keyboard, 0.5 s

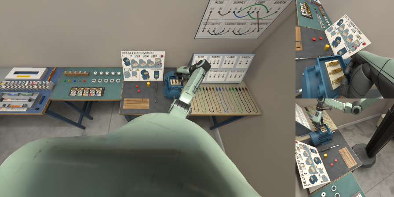R 276 726 587, 2 100 -3, -61 4 79, 4, tips 22 39 128, 24 73 130, 8 53 90, -14 48 79. Base. Camera 914, 0 88 48, 100 0 0

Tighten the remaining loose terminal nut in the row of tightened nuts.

> d1 r3 s1 k3 e15 l1 x1 index 0 -1 0
